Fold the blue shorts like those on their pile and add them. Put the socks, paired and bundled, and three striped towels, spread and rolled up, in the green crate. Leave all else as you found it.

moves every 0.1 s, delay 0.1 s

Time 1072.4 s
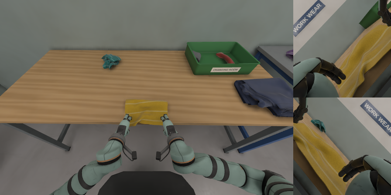C552 R520632311493586551487449585049t513509605i518570605m503570605e598613250 L476632311507586551489551415048t512491605i518431605m503430605e412622227 E500543

R500501499 L500502499
hold
hold
hold
R500500503e501498506 L500499503
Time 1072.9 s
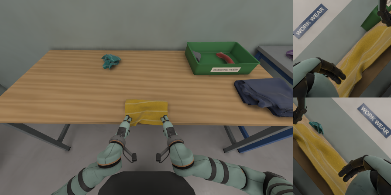C552 R520633311492584554488446583049t513509605i518570605m503570605e599613249 L476633311508584553488554417048t512491605i518431605m503430605e410622226 E500543

R500501507 L500500507501499501500
R500500508 L500501509e500500509
R500499508 L500500508
R500499508 L500498507
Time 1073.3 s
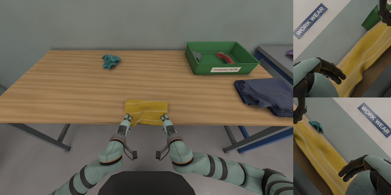C552 R520634314493584554488446583049t513509605i518570605m503570605e599612251 L476633314507584554489555417048t512491605i518431605m503430605e411622228 E500543

R500498508 L500497508
R500496507 L500496508
R500494506 L500495506
R500492504 L500493504
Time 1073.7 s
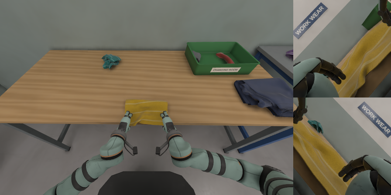C552 R520633318492584554488446583049t513509605i518570605m503570605e598611253 L476633318507584554489554417048t512491605i518431605m503430605e411622232 E500543

R499491502 L500491502
R500490502 L499490501
R500490502 L499490502
R500491503 L500491503
